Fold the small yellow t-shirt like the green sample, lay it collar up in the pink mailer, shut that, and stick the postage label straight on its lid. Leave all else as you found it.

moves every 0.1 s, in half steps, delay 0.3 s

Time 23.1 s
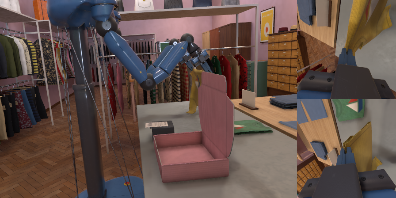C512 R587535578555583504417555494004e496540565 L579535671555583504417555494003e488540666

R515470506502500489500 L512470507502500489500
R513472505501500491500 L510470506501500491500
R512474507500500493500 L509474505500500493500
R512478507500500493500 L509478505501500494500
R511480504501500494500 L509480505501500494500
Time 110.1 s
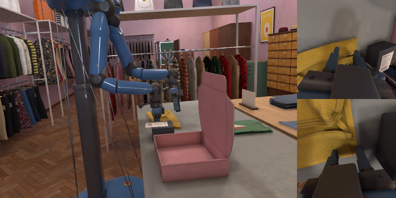C512 R505610566500600500507500400044e429530553 L537590583504591458472461412039e467526648

R498504499500500500494
hold
hold
R497506501
R497506501499500502494
R498506499
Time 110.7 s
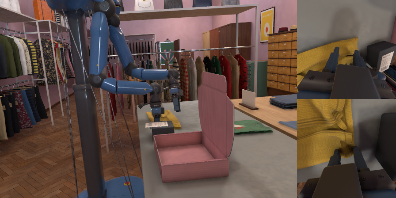C512 R505610566500600500507500400036e429530553 L538590583503591458472461412039e467526648

hold
hold
R498506499502500501494
L501500498
hold
hold
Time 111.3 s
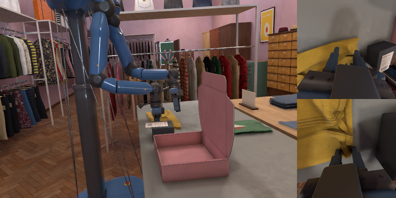C512 R505610566500600499507499400031e429530553 L537590583504591458472461412039e467526648

R498504499500500500493
R498506499
hold
R497506501499500502500
R498506499499500502494
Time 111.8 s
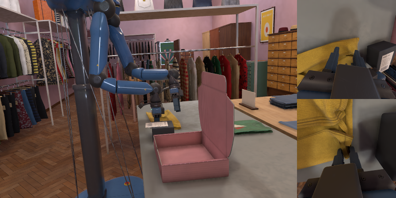C512 R505610566500600500507500400019e429530553 L538590583504591458472461412039e467526648

hold
hold
hold
R500506500500500500493
R500506500500500500493
hold
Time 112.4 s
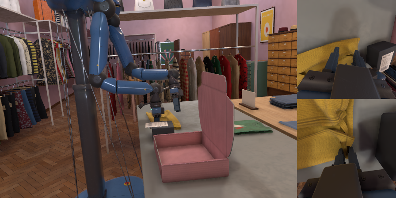C512 R505610566500600500507500400015e429530553 L538590583504591458472461412039e467526648

hold
R498504499
R498506499
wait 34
R498508499
hold
R498506499
hold
hold
hold
hold
hold
hold
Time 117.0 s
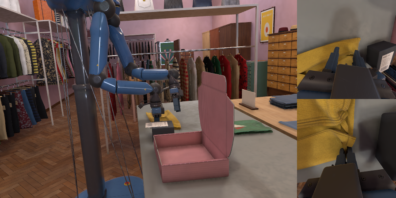C512 R505610566500600500507500400009e429530553 L537590583504591458472461412039e467526648

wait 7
L500502500
R498504499e500510500 L500510500e499510502
Re496520500 L500520500e499520502
Re496528500 L500526500e499528502
Re496532500 L501530498e500532500
Re496534500 L500534500e500536500
Re496534500 L502532501e499534502
R498506499e497530501 L502530501e500530500
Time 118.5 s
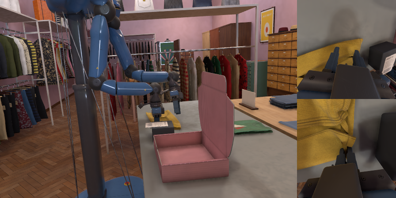C512 R505610566500600500507500400009e428533553 L537594583504591458472460412039e467530648

Re498524499 L501524498e500524500
L501514498e500516500
hold
hold
hold
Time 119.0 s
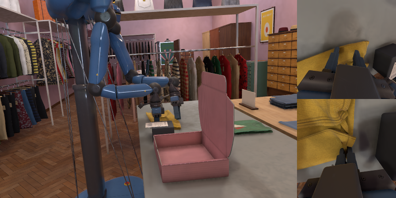C512 R505610566501600500507500400009e426542553 L537602583503591458472460412039e467538648

hold
R498506499501500498500 L499502497
R498504499500500496500 L499500495502498501503
R498504499501500491500 L499500490506496501500
R498502499501500487500 L499498486508494502504
R498500499501500482500 L498498480510492503500
R498500499502500480500 L496500479511492504500
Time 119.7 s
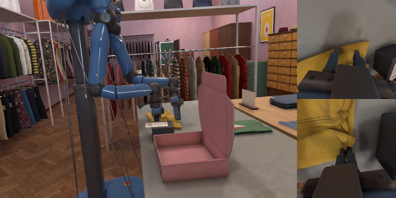C512 R505610566502600500507500400009e425542553 L537603583503591458473461412039e467539647

R500498500500500479500 L497500477513492505500
R500498500500500479500 L497498477513492505500
R500498500502500480500 L497498477513492505500
R500498500502500485500 L497500477514490504504
R500498500500500488500 L497500477512492503500
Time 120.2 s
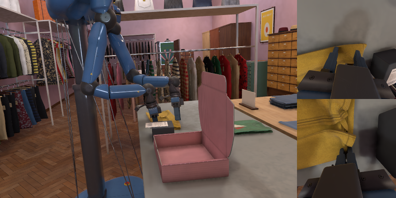C512 R505609566520598501507500400009e414539550 L537602577503595469481470406043e471536640

R500498500501500491500 L498500480512492503500
L498500483512494503500
L498500483513494501500
L498504483515494502500
L498506483515494502500
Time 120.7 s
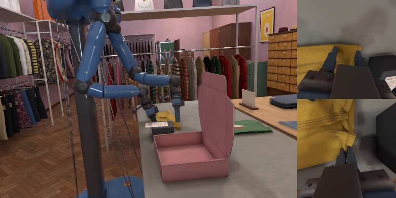C512 R505609566531595502507500400008e410537548 L536602571501598480489480403047e475532634

L498506483515494502500
L499508486513496501500
L499508490510498499500
L499508495507498500500
L499510497
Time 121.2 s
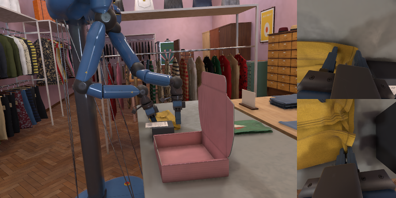C512 R505609566532595502507500400008e410537549 L536604566500600495496495400047e481523622

L498512499
L500514500
L500516500
L500512500
L500508500
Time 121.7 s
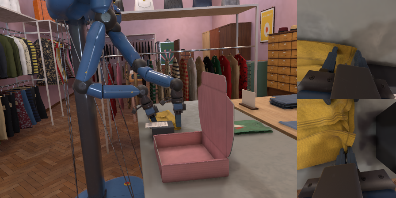C512 R505609566532595502507500400008e410537549 L536607565500600500497500400047e483519618

L500506500
hold
hold
hold
hold
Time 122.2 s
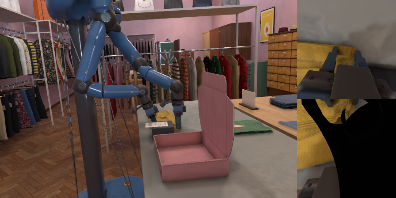C512 R505609566532595502507500400008e410537549 L536609565500600500497500400047e485518617

L500504500
L500506500
hold
hold
L499504502
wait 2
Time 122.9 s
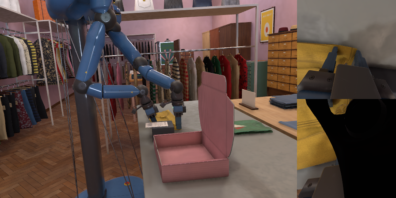C512 R505609566532595502507500400008e410537549 L536609565500600500497500400047e485517617

L500506500
hold
hold
L499506502500500500496
hold
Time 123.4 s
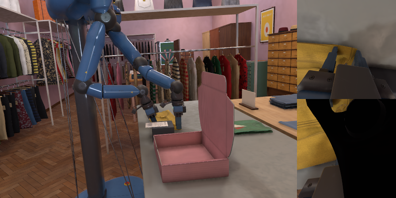C512 R505609566532595502507500400008e410537549 L536609565500600500497500400047e485517617

L500504504499500502492
hold
L500506504498500499490
L499506502
L498506503498500499495
hold
L500508504500500500496
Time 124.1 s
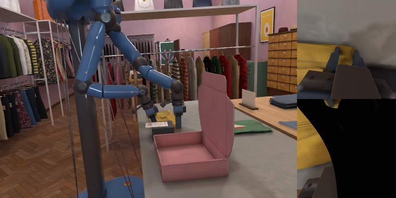C512 R505609566532595502507500400008e410537549 L536609566500600500497500400037e485517617

hold
L498506503500500500496
L499506506
L499508506499500502496
hold
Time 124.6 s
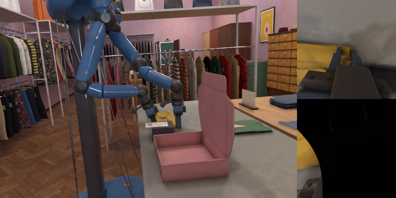C512 R505609566532595502507500400008e410537549 L536609566500600500497500400028e484518618

L498506503498500499496
L497506505
L499508506500500500496
hold
L498508503500500500493
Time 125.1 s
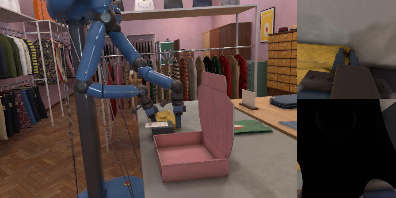C512 R505609566532595502507500400008e410537549 L536609567500600500496500400017e483520620

L498506503500500500493
hold
hold
hold
hold
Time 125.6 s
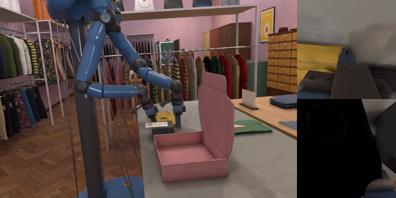C512 R505609566532595502507500400008e410537549 L536609568500600500496500400005e483520620

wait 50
R500496500 L498502503
R500492500498500499500 L500496504497498501500
R499486502 L500488504496498500500
R498480503498500499500 L499482506494498499495
R499474506498500499500 L500474507493500500500
R499470506497500498500 L500470507493500500500
R499468506 L500470507491500499500
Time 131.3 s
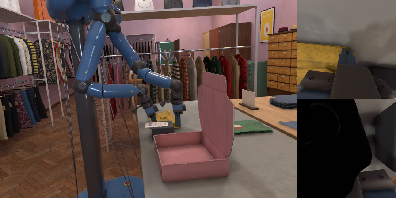C512 R505607566532595502507499400008e409536548 L536608568500600498497498400004e481523622

R498470508497500501500 L499470509491500499500
R498470511496500500500 L500470512489500498500
R498470515496500500500 L499468513488500500500
R498468520496500500500 L498466520487500499500
R498464524496500500500 L497464526487498499500
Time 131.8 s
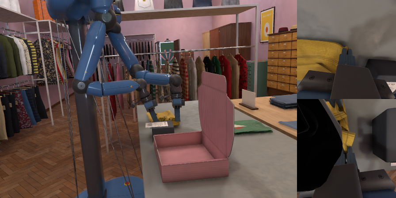C512 R504599568533595499507497400008e409536544 L535600570501600490497490401002e477529629

R497464529496500500500 L496464530486500501500
R498466531 L498464531484500500500
R497470533497500501500 L498470531485500498500
R495472532 L498474531487500499500
R496476535 L496476535488500500500
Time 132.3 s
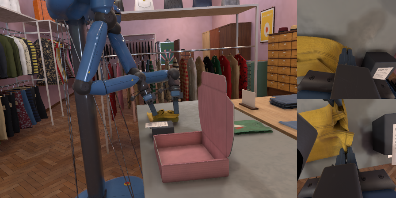C512 R503590573533594495507492401008e414537538 L535590576502598478497478403002e471535639

R497478537 L495478536488500500500
R496478542 L495480541488500500500
R495480544499500502500 L496480546488500500500
R494482545500500504500 L496482546489500498500
R494484545 L497484545489500498500
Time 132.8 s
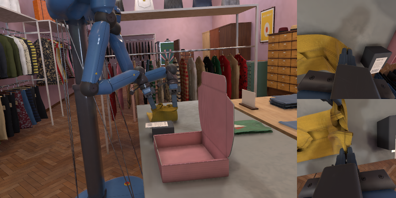C512 R502582583533594494507491401008e422539536 L534583585502594465497466406002e465540648

R496484542501500503500 L495486541491500499500
R496488535 L496488535493500500500
R497492526501500503500 L498492524494500499500
R498494515 L498494515496500500500
R499496506 L499498509
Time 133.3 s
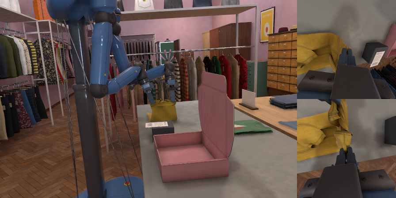C512 R501577595531595494508491401008e433542540 L533578598503590456497456410002e459542655

hold
hold
R500500500
hold
hold
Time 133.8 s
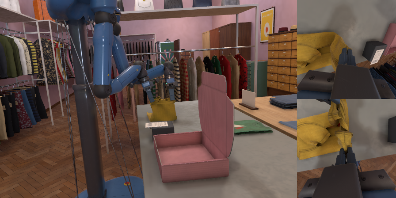C512 R501576599530595494508491401008e436543542 L532577602503588453496453412002e457543657

R499500506 L500500504
R499502513 L498500511497500501500
R499504522501500503500 L498502520496500500500
R497506529501502505500 L497504529494500499500
R496506535501502505500 L497506537494500499500
R496508542501500505500 L496508542494500499500
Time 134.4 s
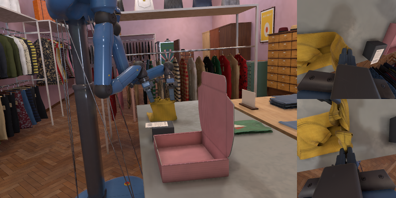C512 R500577601530595494508492401008e437543543 L532577603503588452497452412002e457543657

R495510544503500506500 L496508542493500500500
R495510544505500507500 L496508542493500500500
R496510542504500505500 L497510540494500499500
R496510539504500505500 L497510537496500500500
R495512536503500506500 L494512534496500500500
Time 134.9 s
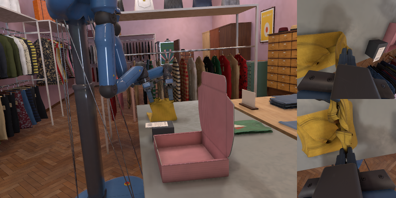C512 R499579611524597496507494400008e442545549 L531579614504585447496447415002e452544661

R497514533503500506500 L496514530496500500500
R496516530504500505500 L498516531496500500500
R496518530506500506500 L498518531497498501500
R496520530506500506500 L496522530497498501500
R496522530504500505500 L496522530497498501500
